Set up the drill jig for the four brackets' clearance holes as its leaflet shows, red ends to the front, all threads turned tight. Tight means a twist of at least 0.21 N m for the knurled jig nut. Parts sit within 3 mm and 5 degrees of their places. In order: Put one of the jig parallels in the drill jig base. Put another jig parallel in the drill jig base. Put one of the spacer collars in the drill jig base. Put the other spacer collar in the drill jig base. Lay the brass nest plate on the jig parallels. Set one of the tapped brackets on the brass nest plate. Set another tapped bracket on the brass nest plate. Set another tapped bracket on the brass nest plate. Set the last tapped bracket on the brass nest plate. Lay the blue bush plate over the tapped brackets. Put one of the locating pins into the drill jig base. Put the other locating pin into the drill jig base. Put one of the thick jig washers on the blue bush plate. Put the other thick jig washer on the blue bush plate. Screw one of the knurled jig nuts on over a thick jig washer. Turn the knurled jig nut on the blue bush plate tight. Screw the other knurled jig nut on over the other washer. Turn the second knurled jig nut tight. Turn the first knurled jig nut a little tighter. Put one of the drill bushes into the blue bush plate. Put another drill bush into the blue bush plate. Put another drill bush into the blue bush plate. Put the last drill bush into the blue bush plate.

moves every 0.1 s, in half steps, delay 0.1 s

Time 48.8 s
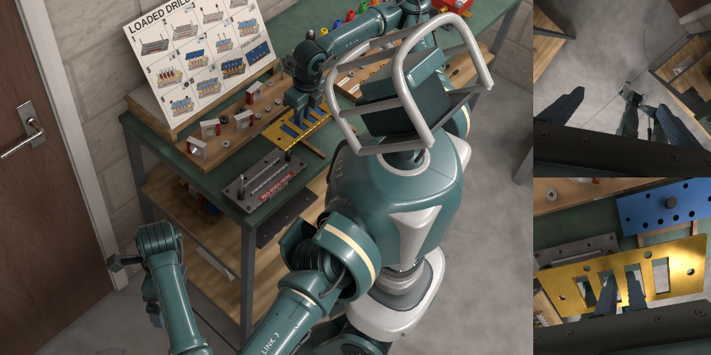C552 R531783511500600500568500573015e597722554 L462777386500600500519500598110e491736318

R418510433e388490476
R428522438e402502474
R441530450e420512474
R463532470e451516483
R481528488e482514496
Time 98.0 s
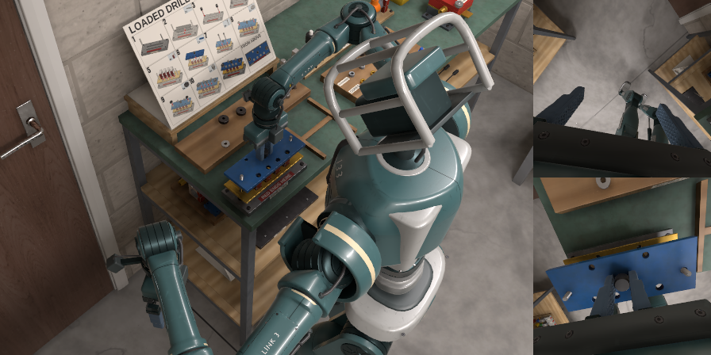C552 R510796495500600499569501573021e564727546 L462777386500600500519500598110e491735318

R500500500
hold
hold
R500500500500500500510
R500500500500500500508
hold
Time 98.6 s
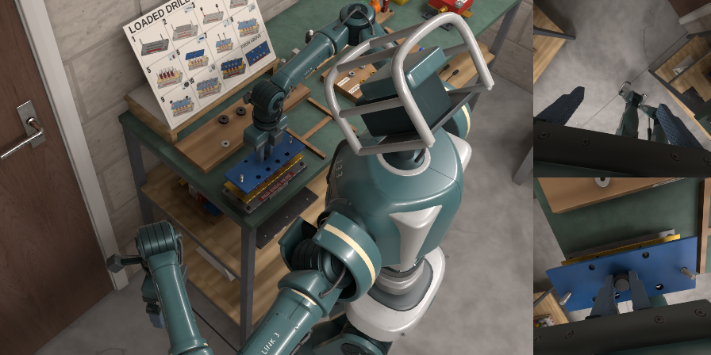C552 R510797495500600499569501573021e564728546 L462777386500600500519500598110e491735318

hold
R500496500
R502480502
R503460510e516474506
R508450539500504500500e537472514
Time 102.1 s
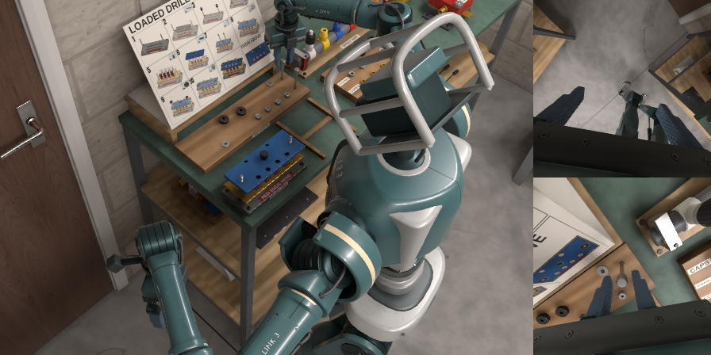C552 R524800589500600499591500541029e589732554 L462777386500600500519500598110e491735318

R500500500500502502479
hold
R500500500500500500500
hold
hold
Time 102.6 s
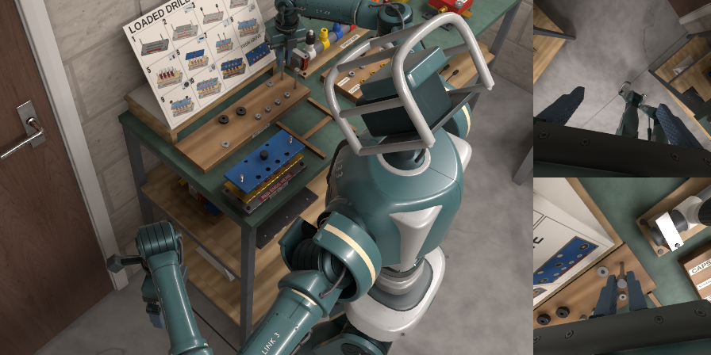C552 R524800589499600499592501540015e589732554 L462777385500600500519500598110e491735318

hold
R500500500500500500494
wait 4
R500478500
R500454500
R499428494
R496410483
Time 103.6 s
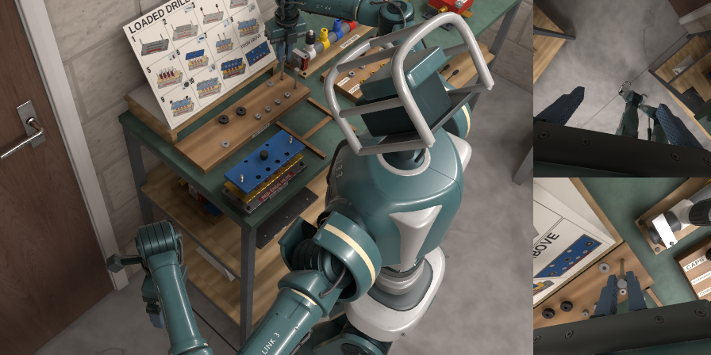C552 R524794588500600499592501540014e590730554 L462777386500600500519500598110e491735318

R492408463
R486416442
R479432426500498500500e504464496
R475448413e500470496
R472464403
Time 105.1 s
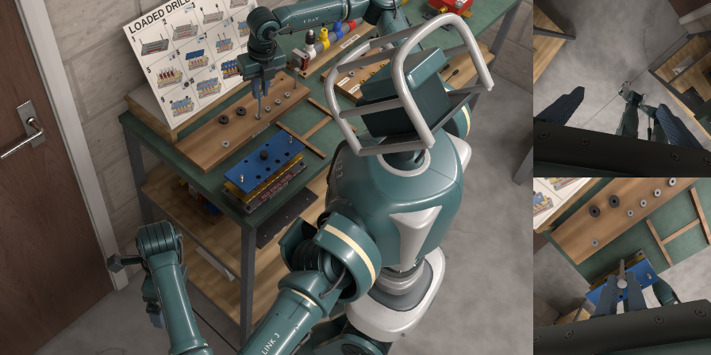C552 R505766517500600499590501543014e576714549 L462777386500600500519500598110e491736318

R472512401498498502500
R475524413e445494472
R479534430
R486534456500498500500
R494530479
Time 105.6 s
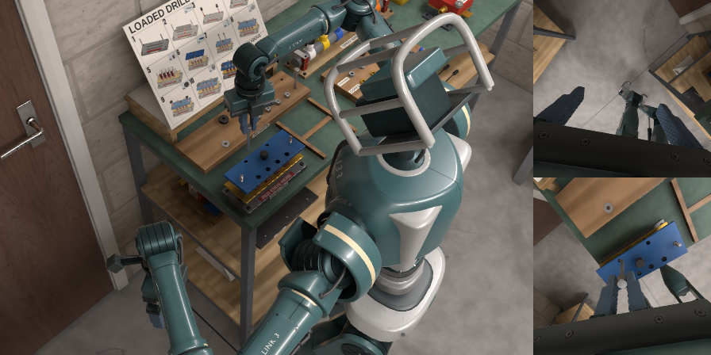C552 R499772494499600499590501544014e560713541 L462777385500600500519500598110e491736318

R499518494
hold
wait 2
R500502502
R500506502
R500508500
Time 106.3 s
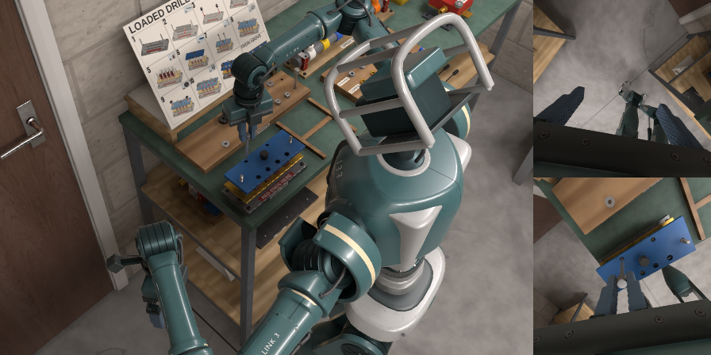C552 R499776492499600498589501545014e558715540 L462777385500600500519500598110e491736318

R500510500498500500500
R500510500
R498510500
R498510500
R500510500
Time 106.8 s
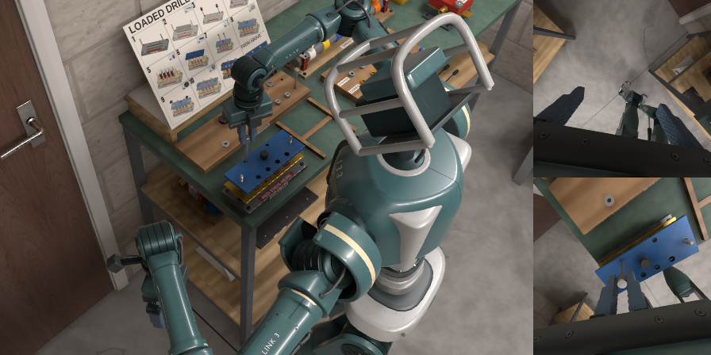C552 R499779492500600497589501545014e557717540 L462777386500600500519500598110e491736318

R500508500
hold
hold
hold
R500516500
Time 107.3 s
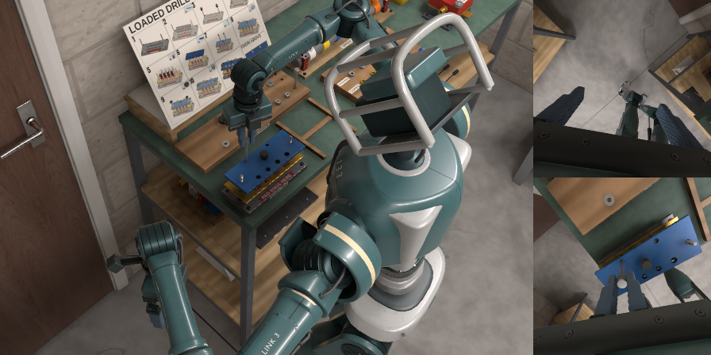C552 R499780492500600498589501545014e557717540 L462777385500600500519500598110e491736318

R500532500
R500552500
R500562500
R500560500
R500548498
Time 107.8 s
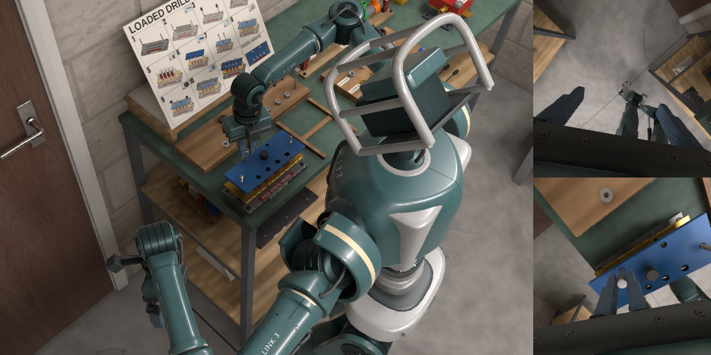C552 R499792492500600497589501545014e556723541 L462777385500600500519500598110e491736318

R500532498
R498516500
hold
R500500500
hold
R500500500
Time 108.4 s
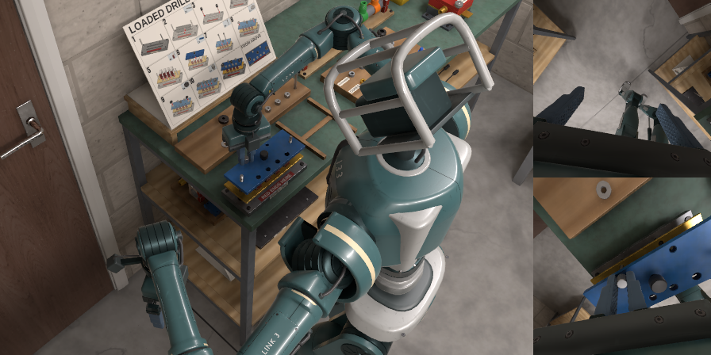C552 R499798492500600498589501545014e555727540 L462777385500600500519500598110e491736318

R500500500500500500510
R500500500500500500508
hold
hold
R500496500
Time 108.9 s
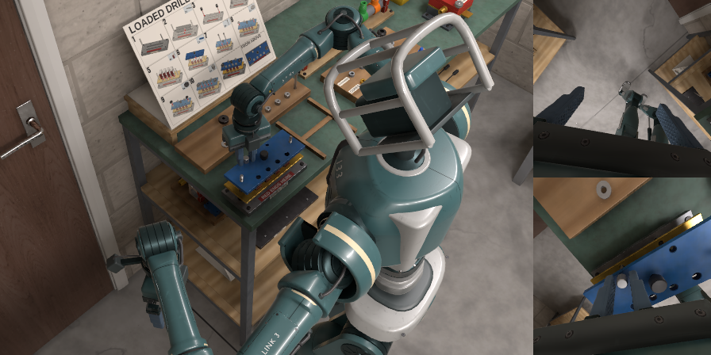C552 R499798492500600498589501545022e555727541 L462777385500600500519500598110e491736318

R500482502
R503462508
R513448527e531468515
R523444553500500500505
R533458574
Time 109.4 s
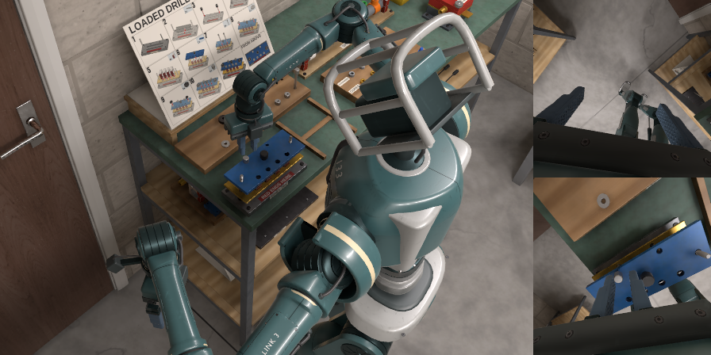C552 R500789496499600498589502545022e558723542 L462777385500600500519500598110e491736318

R537474586
R539488590
R539496590
R539500590e568504519
R539500590e565504515
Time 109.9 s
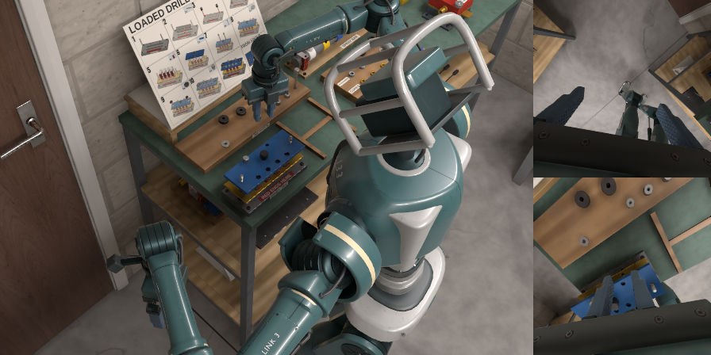C552 R510784520499600498589502545027e578721550 L462777385500600500519500598110e491736318

R539500590e561502510
R539500592
R539500592
R539500592
R539500590
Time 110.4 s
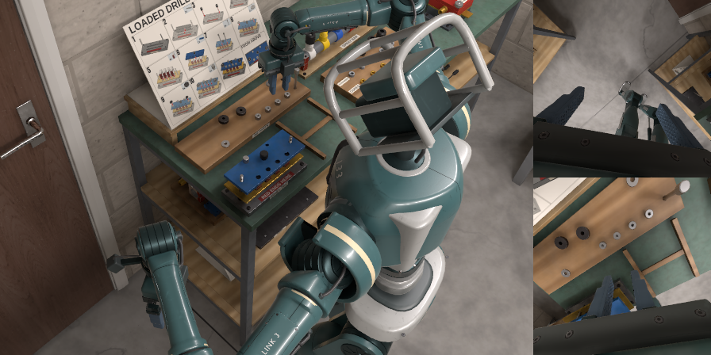C552 R520784546499600498589502545027e594723554 L462777385500600500519500598110e491736318

R539500590
R539502590
R537506588
R534514580
R529522567502502498500e508500499
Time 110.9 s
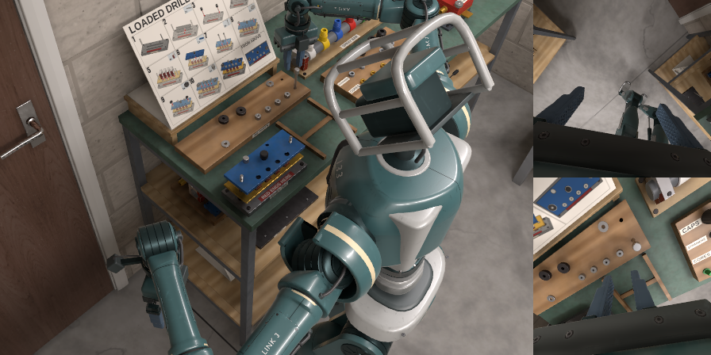C552 R531785571499600498589502545027e603726554 L462777386500600500519500598110e491736318

R520526544e502504500
R508522521502500500500e502508500
R503516508e502506500
hold
hold
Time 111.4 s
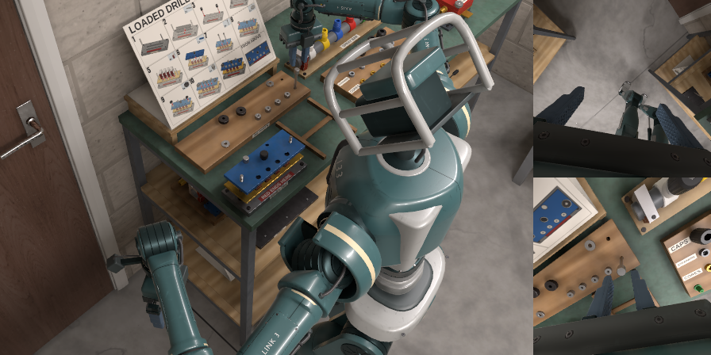C552 R534791580500600499589501545027e604727554 L462777386500600500519500598110e491736318

hold
R498512498
R498526498
R498536500
R498538500502500500500
R500530500
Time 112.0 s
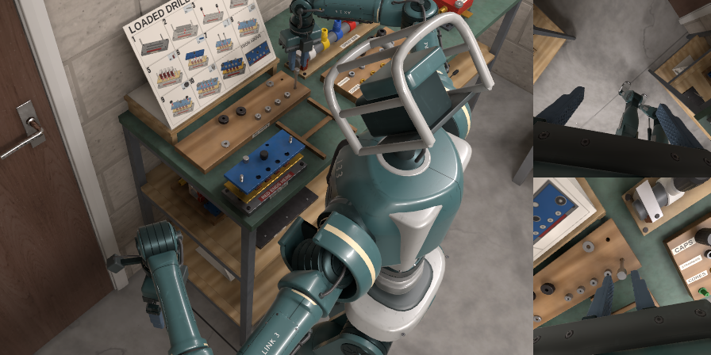C552 R534795579500600499590501545027e604729554 L462777385500600500519500598110e491735318

R500518500
hold
R500502500
R500500500500500500481
hold
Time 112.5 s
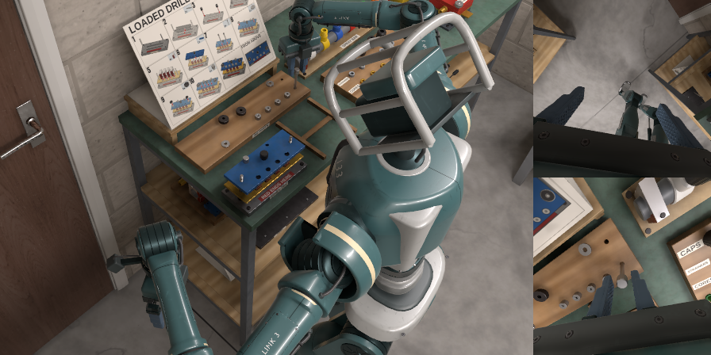C552 R534800579500600500589500545027e603730554 L462777385500600500519500598110e491735318

hold
hold
hold
R500500500500500500494
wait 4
R500478500
R500454500
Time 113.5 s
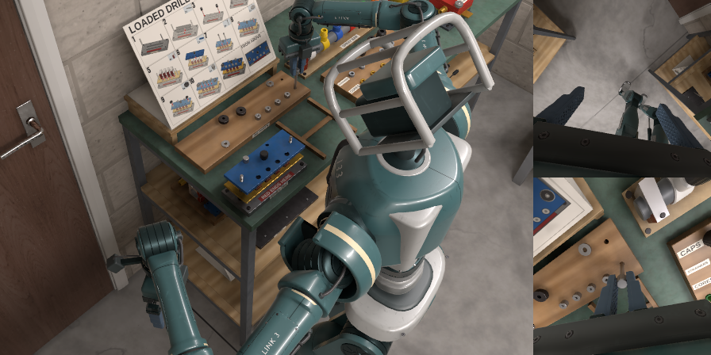C552 R534800579500600500589500545014e603730554 L462777385500600500519500598110e491735318

R499428494
R495410485
R489404467e502464496
R485412448
R479428430
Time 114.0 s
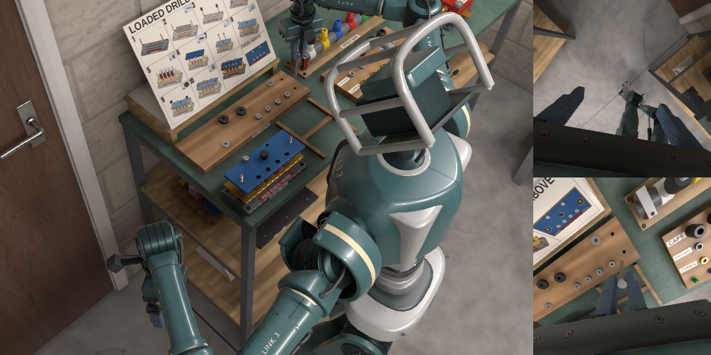C552 R533780576499600500589500545014e605724554 L462777386500600500519500598110e491736318

R473448413
R470466404
R468480400
R466490398e466484499
R466498398e462484498
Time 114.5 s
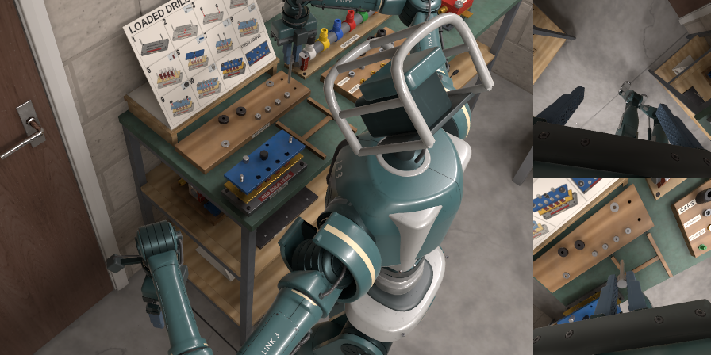C552 R526767552500600500590500545014e601719553 L462777385500600500519500598110e491736318

R468500398e456484496
R468502398e448484493
R468506398e441484490
R466512400498498502500e437488488
R471524413e441496488
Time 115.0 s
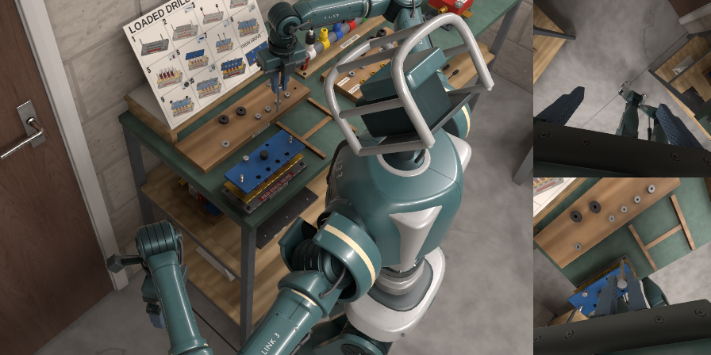C552 R517767523500600500590500545014e587714551 L462777386500600500519500598110e491736318

R477534427e447504489
R485536454e465508492
R494532481
R498518496
hold
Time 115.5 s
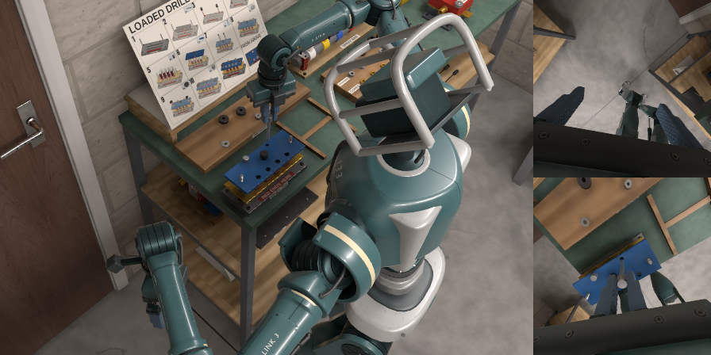C552 R513775507500600499589501545014e576715549 L462778385500600500519500598110e491736318

hold
hold
R500504500
R500508500
R498510500
R498510502
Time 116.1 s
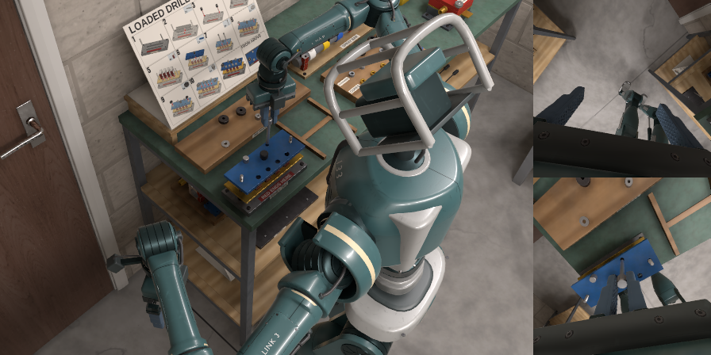C552 R512777507499600499589501545014e575716549 L462777386500600500519500598110e491736318

R500510502
R500510500
R500510498
R500508500
R500504500
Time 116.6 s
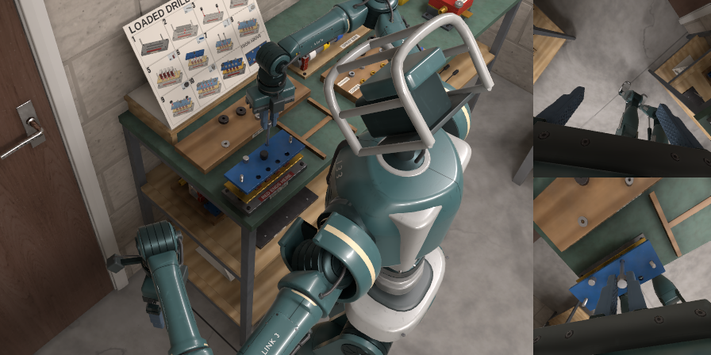C552 R512780507500600499589501545014e575717549 L462777386500600500519500598110e491736318

hold
hold
R500514500
R500532500
R500552500
R500564500
